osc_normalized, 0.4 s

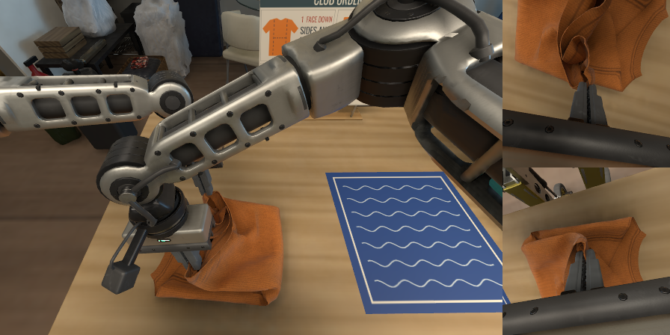R 238 101 902, -16 -13 -98, -1 99 -13, 3. L 387 97 903, -16 -13 -98, -1 99 -13, 2. Base. Head 0 50. Camera 117 0 1296, 64 0 -77, 0 -100 0

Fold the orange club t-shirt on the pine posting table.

[-0.001, 0.128, -0.171, -0.007, -0.003, -0.002, 1.00, -0.001, 0.127, -0.170, -0.009, -0.010, 0.000, 0.99, 0.000, 0.000, 0.000, 0.000, 0.000]
